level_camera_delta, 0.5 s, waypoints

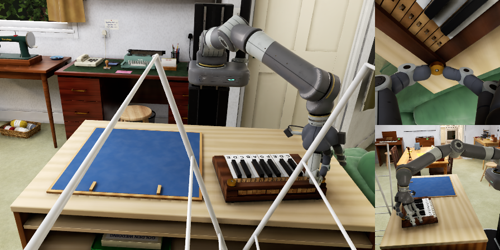R 413 503 751, 19 98 -10, 64 -5 77, 18, tips 0 -23 158, 30 111 168, 0 19 160, -30 113 166. Base. Camera 570, 1 42 91, 100 -3 0

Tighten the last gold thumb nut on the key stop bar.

R501501500500595500485t500509496i500489506m500486493r500488507 B500500500
